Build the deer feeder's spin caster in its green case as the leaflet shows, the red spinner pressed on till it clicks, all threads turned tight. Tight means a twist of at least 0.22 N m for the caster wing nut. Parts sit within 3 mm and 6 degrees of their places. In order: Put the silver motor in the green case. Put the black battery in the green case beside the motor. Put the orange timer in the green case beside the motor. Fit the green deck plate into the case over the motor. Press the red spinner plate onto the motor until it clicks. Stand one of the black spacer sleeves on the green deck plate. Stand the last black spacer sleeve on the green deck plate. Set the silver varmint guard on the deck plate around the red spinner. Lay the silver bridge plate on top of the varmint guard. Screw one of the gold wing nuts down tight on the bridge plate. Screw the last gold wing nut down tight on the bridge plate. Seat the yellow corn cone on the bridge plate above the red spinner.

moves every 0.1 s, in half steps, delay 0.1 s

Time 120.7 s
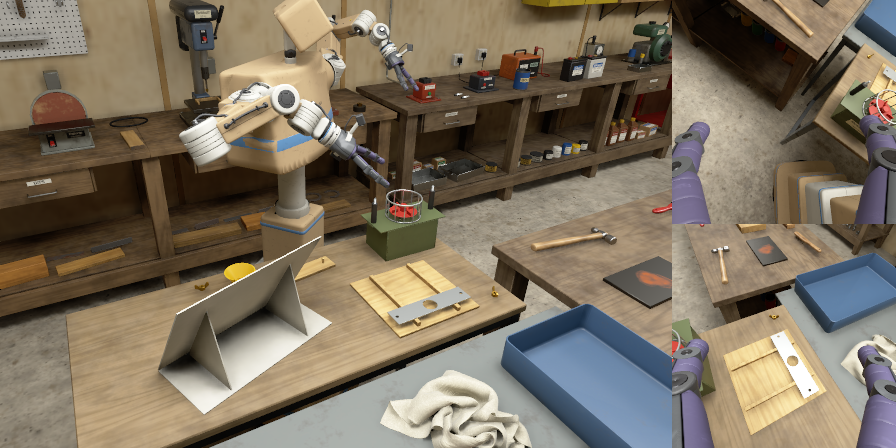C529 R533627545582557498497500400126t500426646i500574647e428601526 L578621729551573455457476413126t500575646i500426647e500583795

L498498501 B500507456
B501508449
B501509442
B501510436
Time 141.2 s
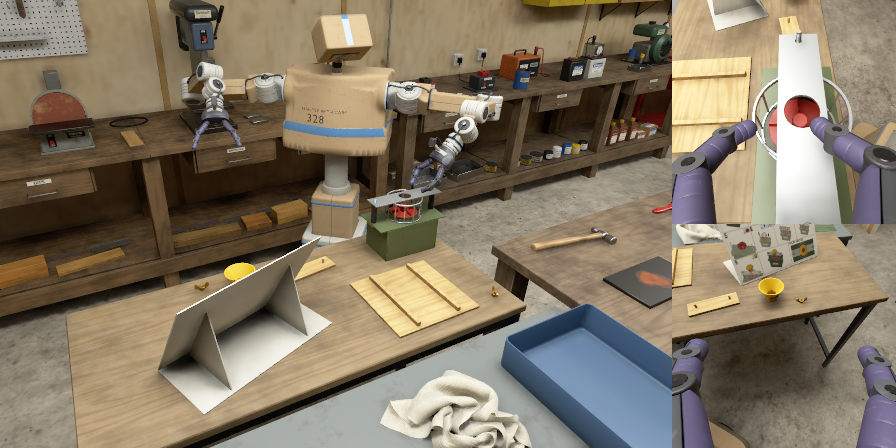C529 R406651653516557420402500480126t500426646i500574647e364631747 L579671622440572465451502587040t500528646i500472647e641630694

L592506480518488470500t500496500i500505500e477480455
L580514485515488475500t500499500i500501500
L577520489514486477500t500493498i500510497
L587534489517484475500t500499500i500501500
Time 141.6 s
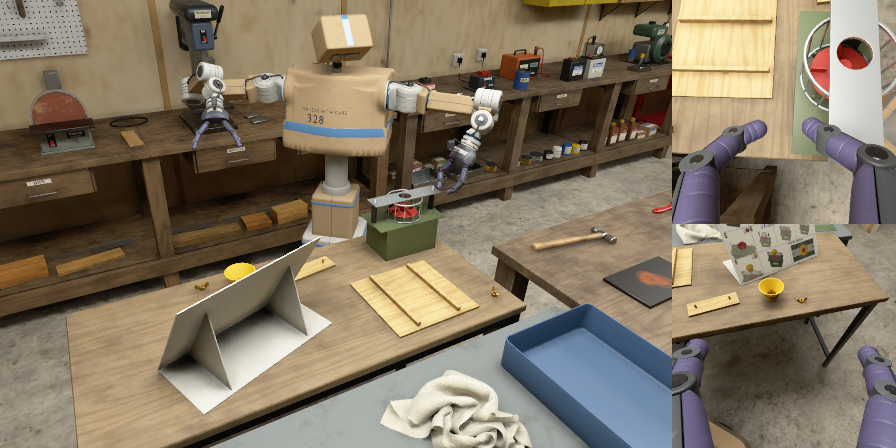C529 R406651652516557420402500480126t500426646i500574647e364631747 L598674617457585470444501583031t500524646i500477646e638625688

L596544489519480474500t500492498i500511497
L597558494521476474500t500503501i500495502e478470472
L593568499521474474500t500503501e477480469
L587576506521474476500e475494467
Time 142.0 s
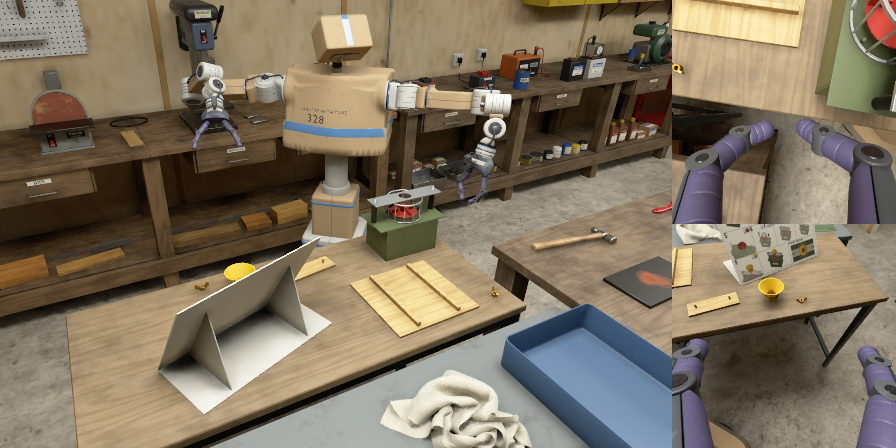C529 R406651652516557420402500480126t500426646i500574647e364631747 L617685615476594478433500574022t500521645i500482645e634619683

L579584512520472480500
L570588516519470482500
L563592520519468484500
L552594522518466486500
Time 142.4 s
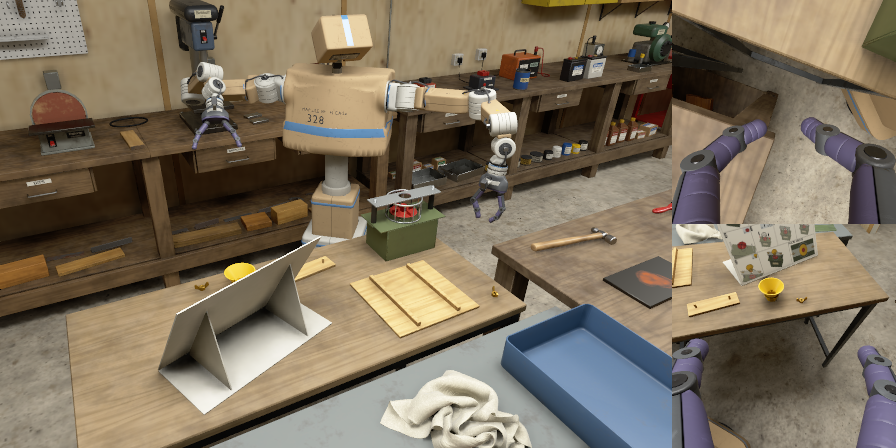C529 R406651652516557420402500480126t500426646i500574647e364632746 L633702618491599489419499559029t500523646i500477646e629623676

L542586523518466488500
L524562519515472491500
L512538511510478494500
L504516507
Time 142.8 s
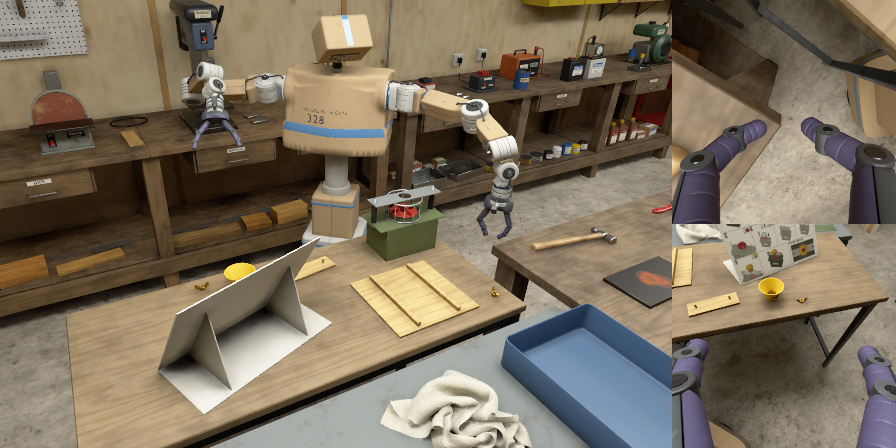C529 R406651652516558420402500480126t500426646i500574647e364632746 L641718622499600500409499541029t500523646i500477646e622631669

L501502504500496498500
L499496504
hold
hold
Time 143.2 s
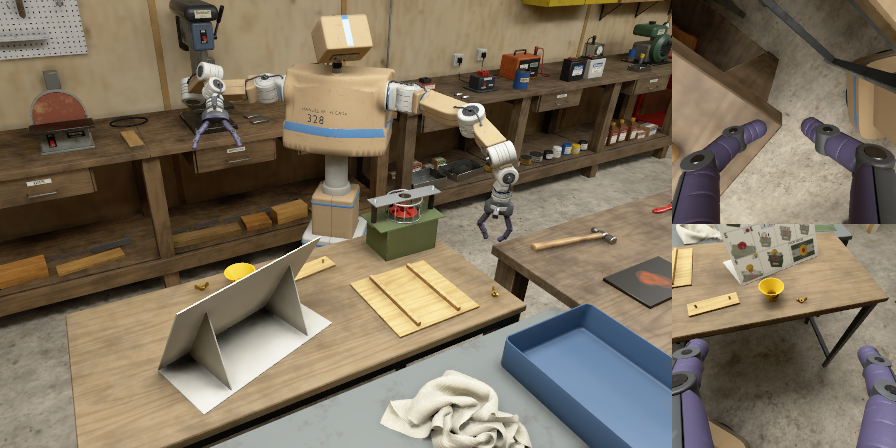C529 R406651652516557420402500480126t500426646i500574647e364631747 L642720622500600501407500537029t500523646i500477646e622632668

B504500500
B509500500
B516500500
B522500500
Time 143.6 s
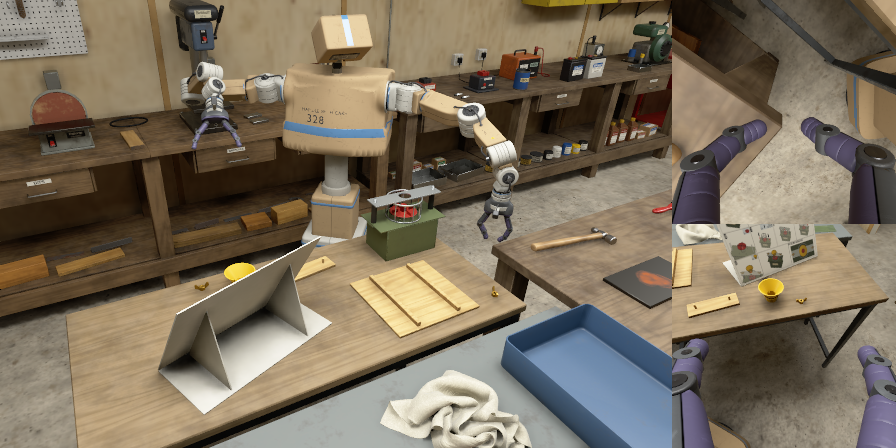C529 R405651649516557420402500480126t500426646i500574647e363632743 L641720619500600501407500537029t500523646i500477646e621632665

B529500501
B534499501
B538499500
B541500500
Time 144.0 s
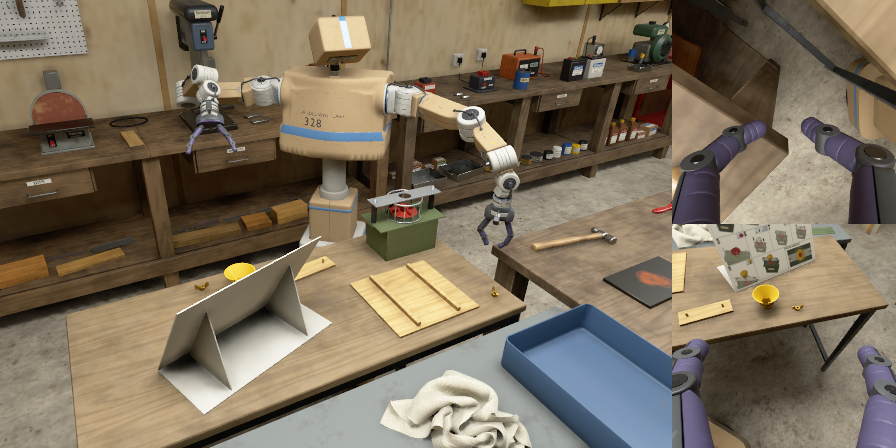C529 R403652638516558420402500480126t500426646i500574647e360632730 L639720608500600501407500537029t500523646i500477646e618632652

B545500501
B548500501
B549499500
B548499500
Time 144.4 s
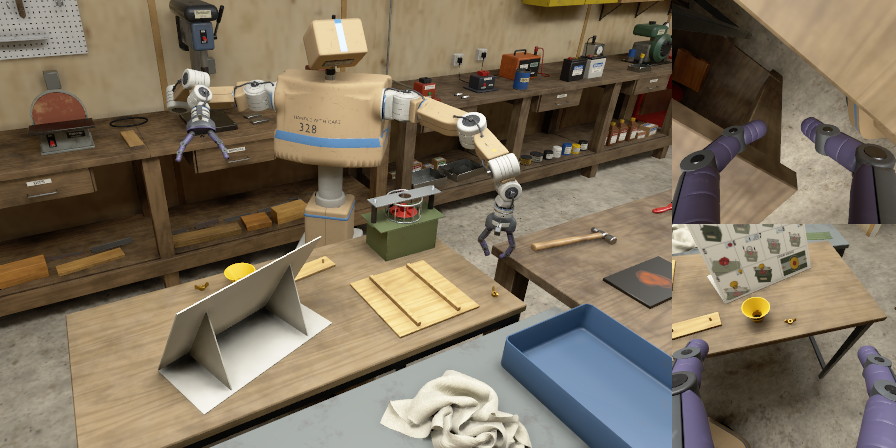C529 R399651620516558420402500480126t500426646i500574647e357632711 L635720590500600501407500537029t500523646i500477646e614632634

B547499501
B545500501
B543500500
B539500500
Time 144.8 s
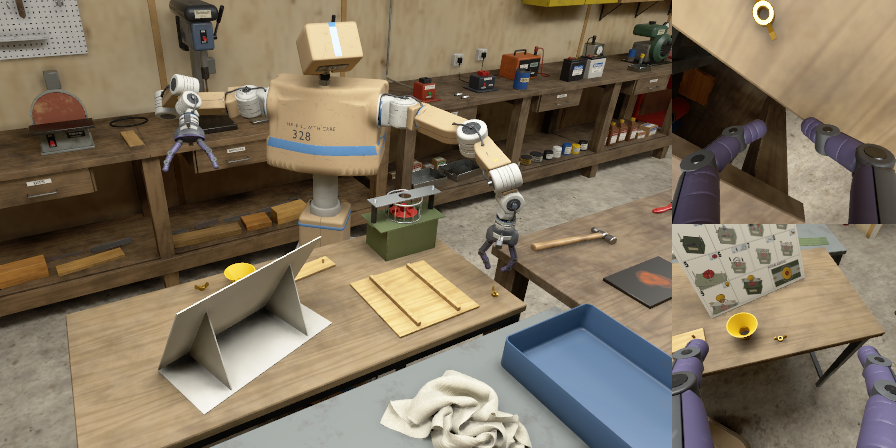C529 R395651601517557420402500480126t500426646i500574647e352631693 L631720572500600501407500537029t500523646i500477646e610632616

B535500501
B530500501
B524499500
B518499500
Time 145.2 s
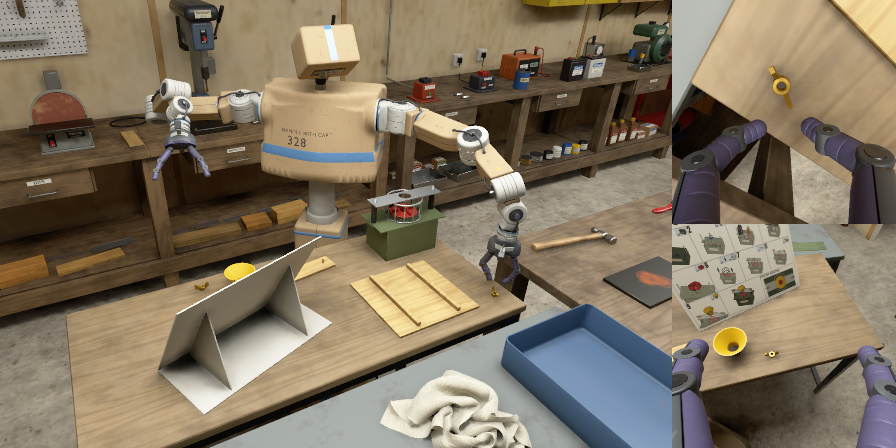C529 R392652588517558420402500479126t500426646i500574647e350631681 L628720558500600501407500537029t500523646i500477646e608632604

B511500500
hold
hold
hold
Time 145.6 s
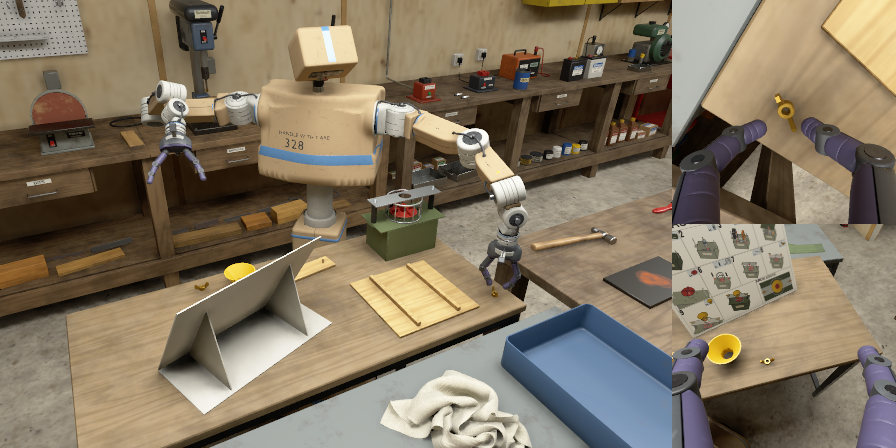C529 R391651584517558420402500479126t500426646i500574647e349631678 L627720554500600501407500537029t500523646i500477646e608632601

hold
hold
hold
hold
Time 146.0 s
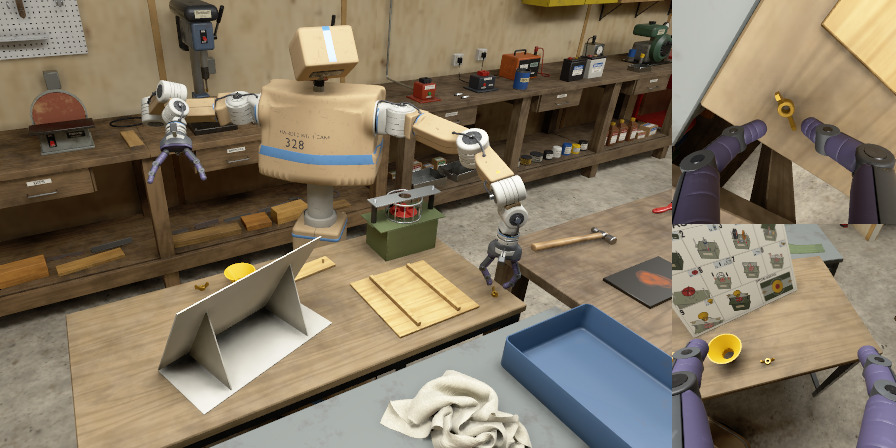C529 R391651584517558420402500480126t500426646i500574647e349632678 L627720555500600501407500537029t500523646i500477646e607632601

hold
L496512501
L494526500498498500500
L494534500
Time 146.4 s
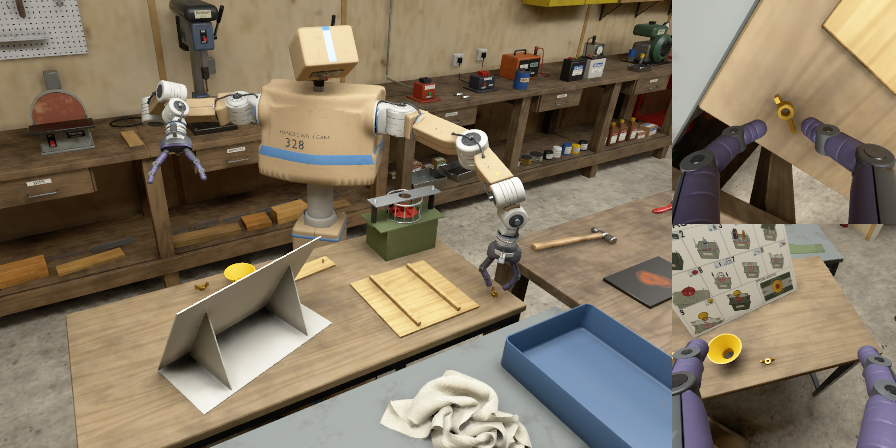C529 R392651584517557420402500480126t500426646i500574647e349631678 L627723554500600501407500536029t500523646i500477646e606634601

R500498502 L497530503
L498518501498500501500
hold
L499498504
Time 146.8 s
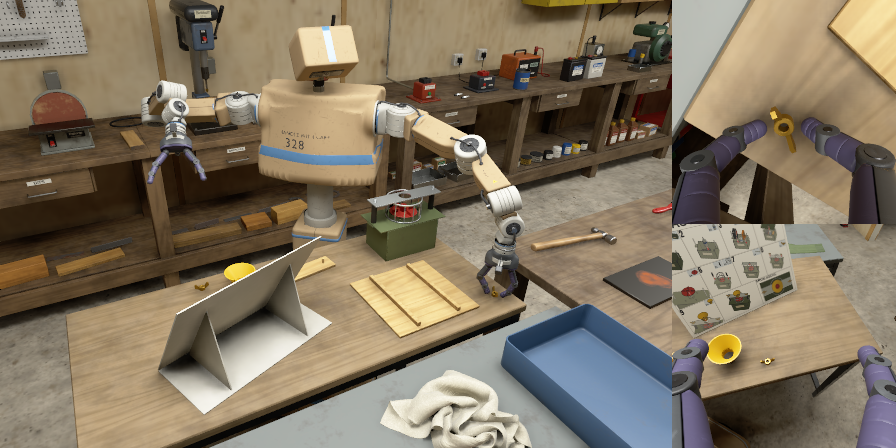C529 R392651584517557420402500479126t500426646i500574647e349632678 L626727554500600500407500536029t500523646i500477646e606636601

hold
Lt500495501i500505501
Lt500498500i500501500
Lt500494499i500509498
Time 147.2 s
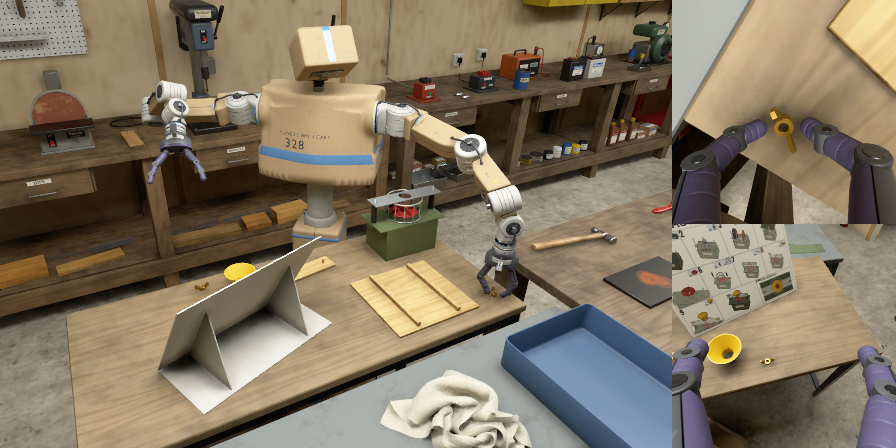C529 R391652584517557420402500480126t500426646i500574647e349632678 L626727554500600500407500536025t500521646i500479647e606636601

Lt500490497i500516495
Lt500489496i500516494
Lt500491497i500512496
L499494504t500491497
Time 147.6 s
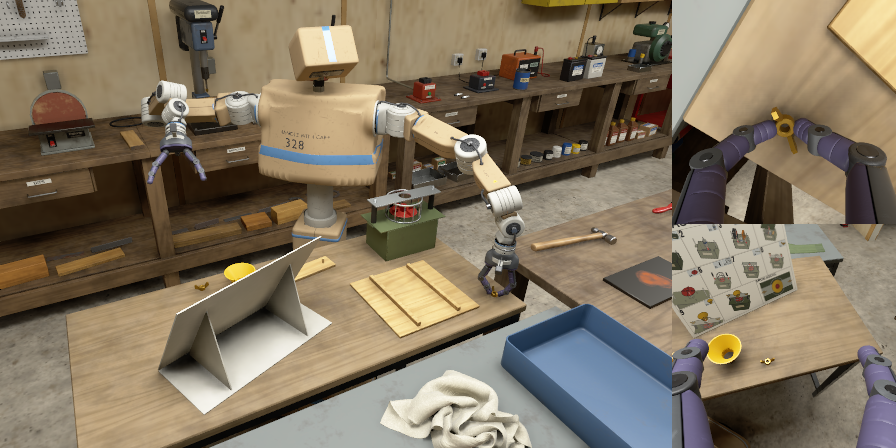C529 R392652584517558420402500479126t500426646i500574647e349632678 L626727554500600500407500536012t500515645i500487644e606636601

L497476503500504500500
L494458500500510500500i500512496
L473454493500520500500i500513495
L450460485500530500500
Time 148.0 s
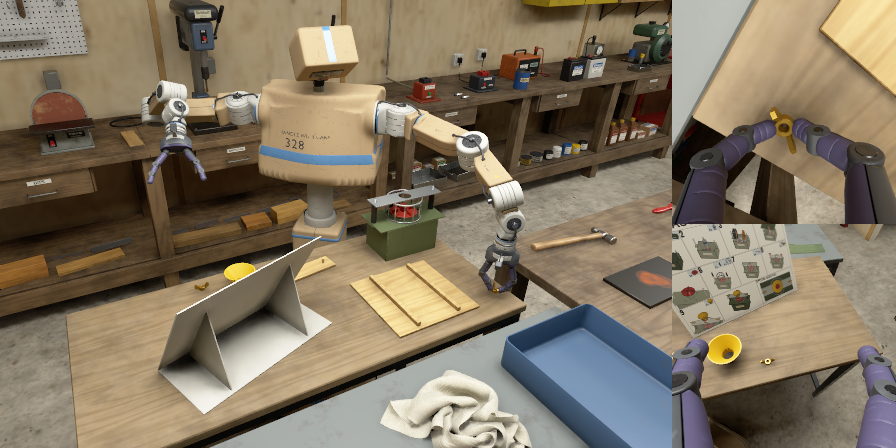C529 R392651584517557420402500480126t500426646i500574647e349632678 L625721553500600500409500543012t500515645i500486645e607633601

L427468479500538498500
L411474477500540500500
L399480476502538500500
L394484479502538500500
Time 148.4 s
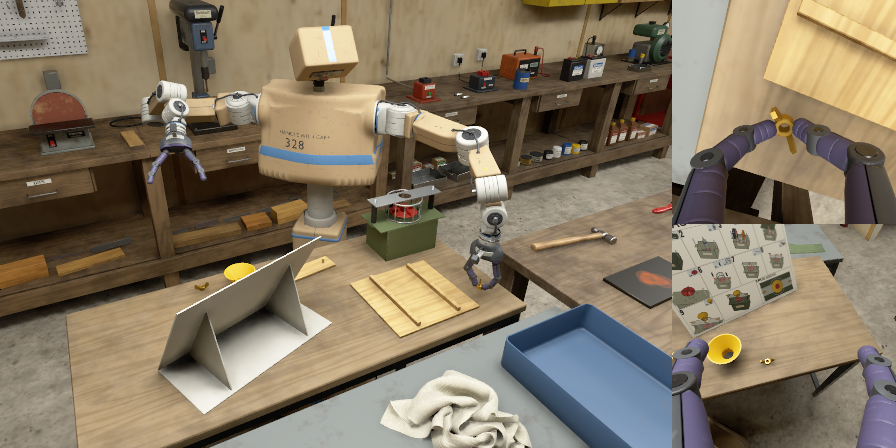C529 R392652584517558420402500480126t500426646i500574647e349632678 L608717548500600500424500565012t500515645i500486645e604629599

L389486482500538500500e459486473
Re501502496 L389488484500536500500e457484468
L388488488500536502500
L388488492502534500500
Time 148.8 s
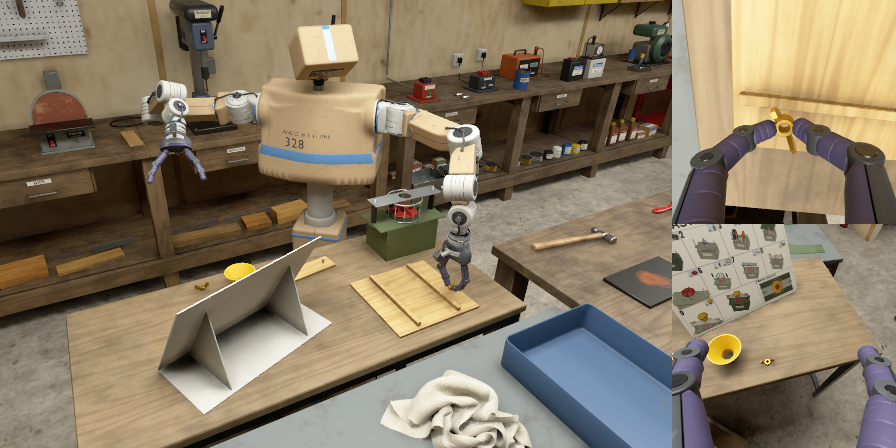C529 R391652584517558420402500480126t500426646i500574647e349632678 L586715545501600500443500582012t500515645i500486645e596626593

L386484493500536502500
L389488498500534500500
L386488502500534502500
L389488507501534502500
